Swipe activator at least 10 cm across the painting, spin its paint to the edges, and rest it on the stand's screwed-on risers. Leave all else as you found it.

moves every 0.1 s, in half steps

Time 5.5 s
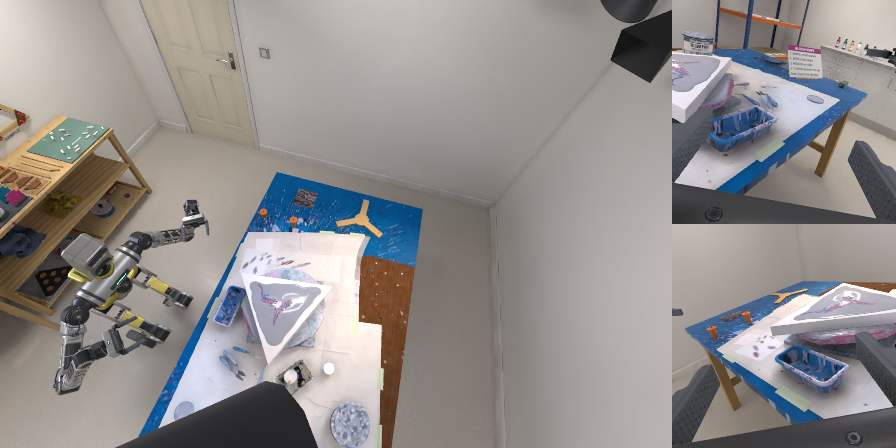C556 R310857339580507559560498420110e224909290 L336867464533507406406501467110e290929505

hold
R500496500 L500496500
R500486500e500486500 L500486500e500486500
R500474500e499472501 L500472500e499472499
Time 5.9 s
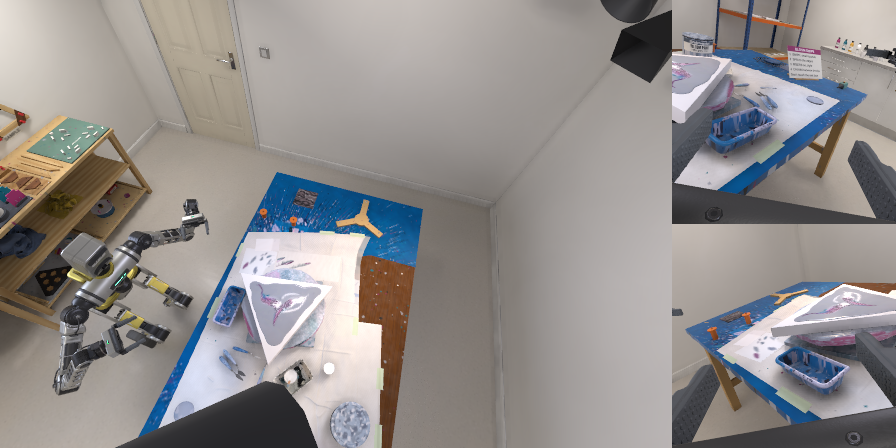C556 R310854339580507559560499420110e224908290 L336865464533507406406501467110e290928505

R500462500e499462501 L500462500e499462499
R500452500e503454497 L500454500e503454503
R500448500e506452497 L500450500e506452505
R500456500e501456499 L500454500e503456503
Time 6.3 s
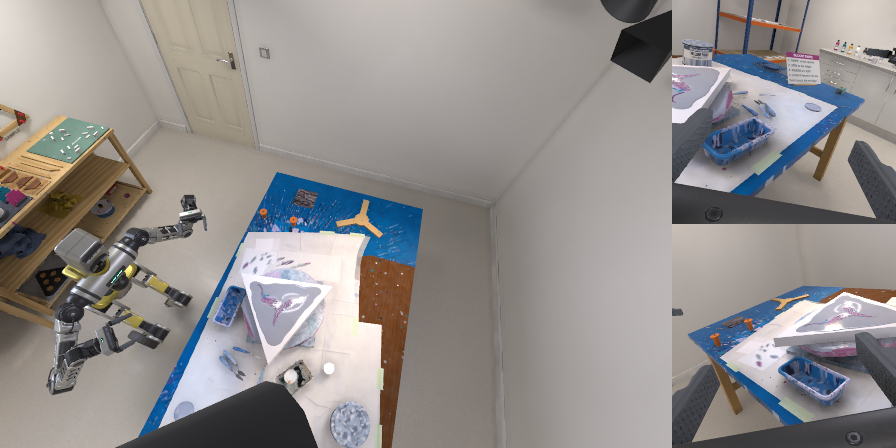C556 R310844339580507560560498420110e225898289 L336855464533507406406501467110e291918506

R500460500e500460500 L500460500e500460500
R500460500e500460500 L500462500e499462499
R500460500e500460500 L500462500e499460499
R500458500e500458500 L500458500e500458500
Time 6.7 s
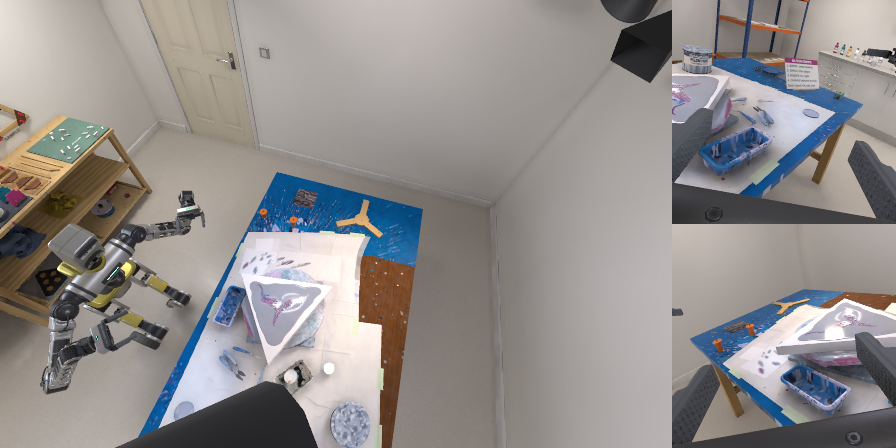C556 R310835339580507559560498420110e225889289 L336846464533507406406501467110e291909506

R500460500e500460500 L500460500e500460500
R500460500e500462500 L500460500e500460500
R500460500e500460500 L500460500e500460500
R500462500e499462501 L500462500e499460499
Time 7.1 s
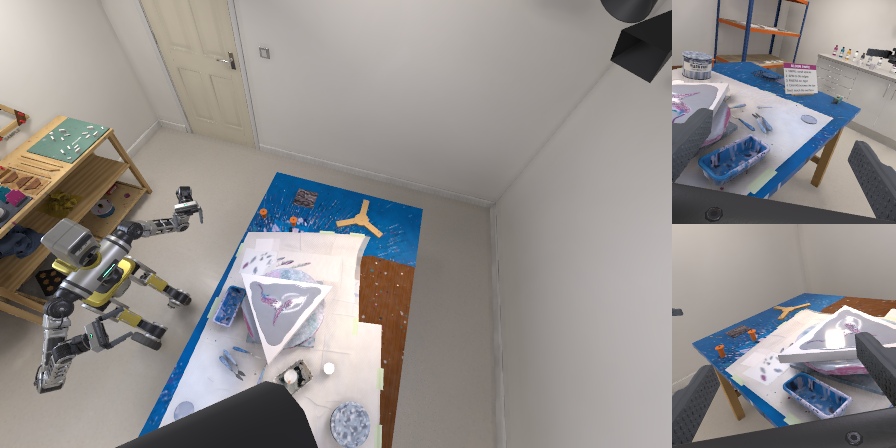C556 R310826339580507559560498420110e225880289 L336837464533507406406501467110e291900506

R500466500e496464502 L500464500e497464497
R500472500e494470503 L500472500e496470493
R500484500e496482504 L500484500e494482495
L500496500e497494497
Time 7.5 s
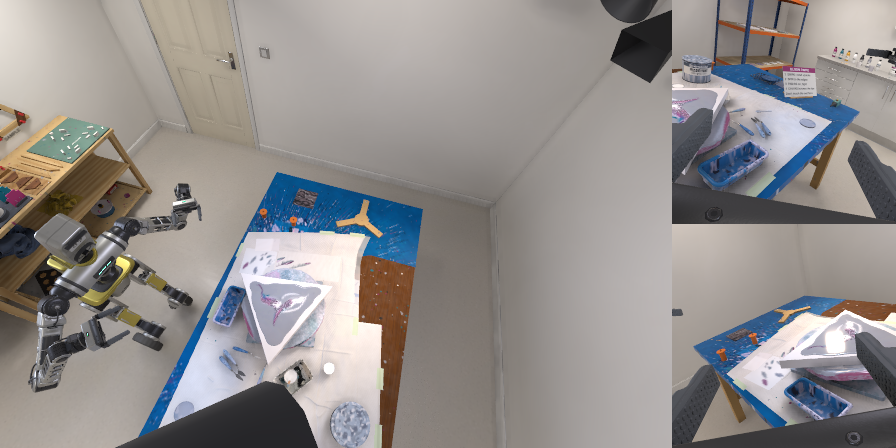C556 R310821339580507559560498420110e224873290 L336832464533507406406501467110e290894505

hold
hold
hold
hold
R505514483500506506500 L508496486501500501500
